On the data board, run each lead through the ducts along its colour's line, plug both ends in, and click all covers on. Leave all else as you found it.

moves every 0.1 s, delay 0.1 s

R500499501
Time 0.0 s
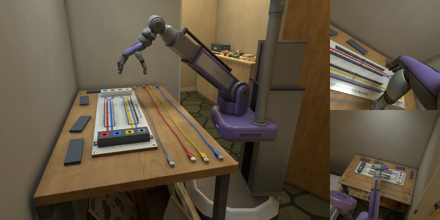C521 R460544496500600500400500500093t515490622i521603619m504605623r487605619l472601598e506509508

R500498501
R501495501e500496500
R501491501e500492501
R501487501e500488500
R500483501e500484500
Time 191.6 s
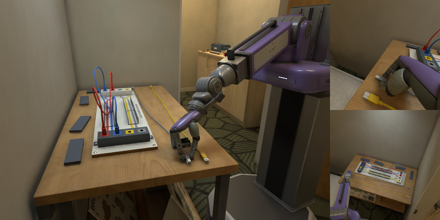C521 R513585385513587452404500473000t515537622i515565623m506536587r492532578l482532570e550535435

Rt499500500i500501500
Rt500506497i500497499m500499498r500499499l501500500
Rt501513493i501489497m500498496r500499496l501500497
Rt502519491i502482495m500498496l502499496
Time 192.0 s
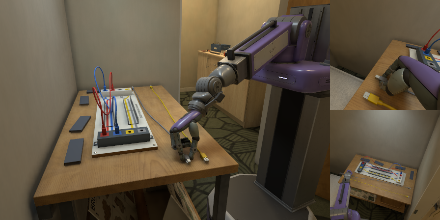C521 R513585385513587452404500473000t515539622i516564622m506536587r492531578l482532570e550535435

Rt501511496i501489498m500498496r500499496
Rt500505498i501495499m500498496r500499496l502500496
Rm500498496r500499496l501499496
Rm500498496r500499496
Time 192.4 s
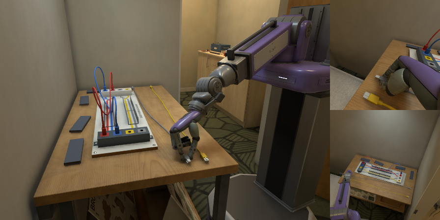C521 R513585385513587452404500473000t515540621i516563622m506535583r492530573l483531565e550535435

Rt501509497i501493498m501499496r500499496l501499496
Rm501499496r500499496
Rm501499496r500499496l501500497
Ri501492499m500499496r500499496
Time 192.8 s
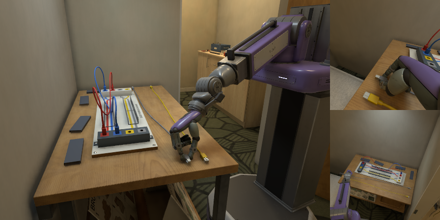C521 R513585385513587452404500473000t516540621i516564622m507534579r492529569l484530560e550535435

hold
Rt500508498m500499496r500500496l500501499
Rm500499496l500501499
hold
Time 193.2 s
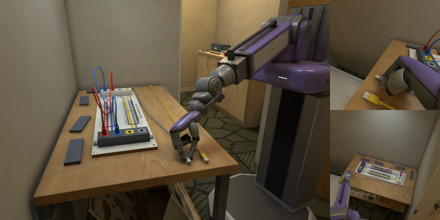C521 R513585385513587452404500473000t515539622i516563622m507533576r492528566l483530558e550535435

Rt501509497m500499496r499501498
hold
R500498502t501511496i501491498m500500497
R498492504t502516494i502487497r500500498
R495482507501500500500t502516493i502486496
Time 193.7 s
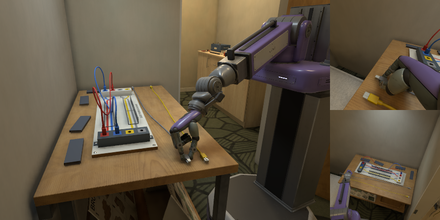C521 R513584385513587452404500473000t515540622i516563622m507532571r492529565l483531557e550535435

R491469512502500501500t502517493i503484496
R488459516503501501500t502516493m500500499l501500500
R486452519504501501500
R485449520504500501500t502519492i502480494
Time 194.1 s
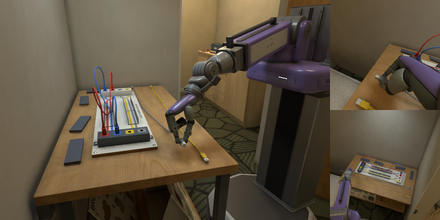C521 R509571390512588455403500474000t515541622i517563623m507533571r492529564l483531557e548525438

R484447520504500501500t503522489i503477492
R485448520504501501500t504525487i504473491
R485447520504501501500t504529485i505471489
R484448519504501501500t505531482i504467486
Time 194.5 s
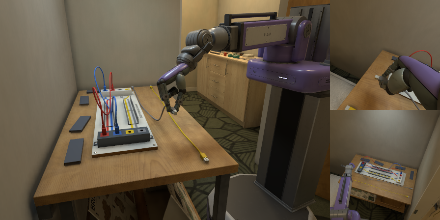C521 R503549398511591460403501475000t515541622i516563622m507533570r492529564l483531557e544506442

R480449518506501502500t505533481i506467486
R475453515509501502500
R468461509513502503500
R461470503516503504500
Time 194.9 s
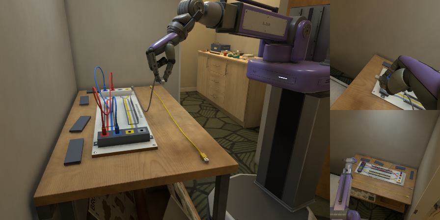C521 R493529405508595470403501476000t515541622i516562622m507533570r492529564l483531556e538488444

R459482496518504504500
R461492492519504504500
R467502491519503504500
R474507493520502505500
